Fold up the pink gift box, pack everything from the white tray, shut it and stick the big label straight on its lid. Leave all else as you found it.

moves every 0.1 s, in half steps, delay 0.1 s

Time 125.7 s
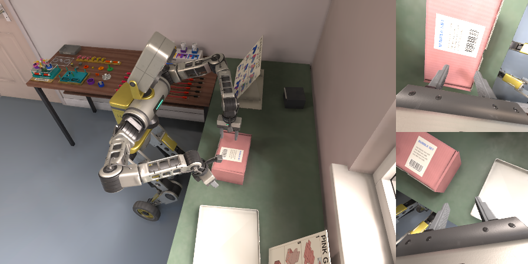C548 R500756407533593518549500413060e412703380 L525763475502600493404504527060e514703550

L532478616474500512500e481524646
L532478616474500512500e468530638
L530476610476500511500e461532619
L521484572486502508500e473522570
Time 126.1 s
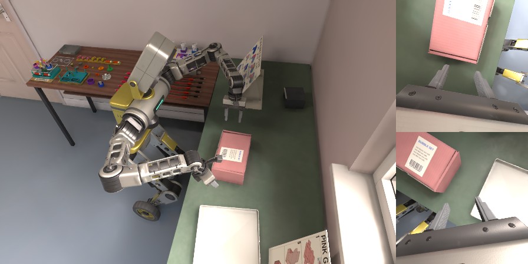C548 R500756407533593518549500413060e412704380 L532758499494596473404501527060e510708582

L509496528
hold
L499502498500498500500
L500500500
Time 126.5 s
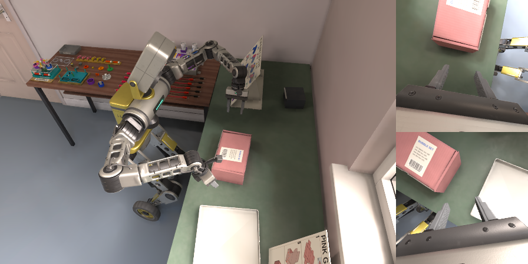C548 R500756406533593518549500413060e412703380 L534756509490594467404500528060e507711591

hold
hold
hold
hold
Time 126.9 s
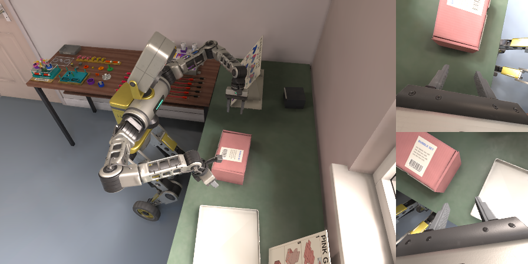C548 R500756407533593518549500413060e412703380 L534756509491594467404500527060e507711591

hold
hold
hold
hold
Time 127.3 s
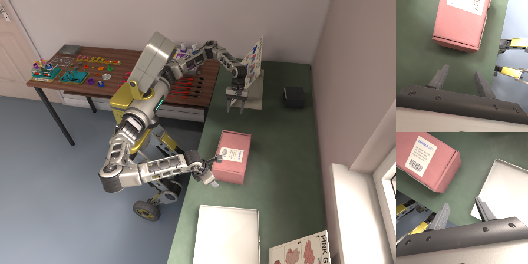C548 R500756407533593518549500413060e412703380 L534756509491594467404500527060e507711591

hold
hold
hold
hold
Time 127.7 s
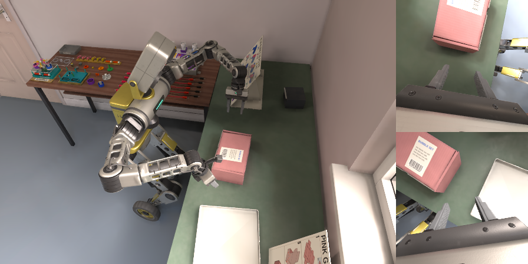C548 R500756407533593518549500413060e412703380 L534756509491594467404500527060e507711591

done
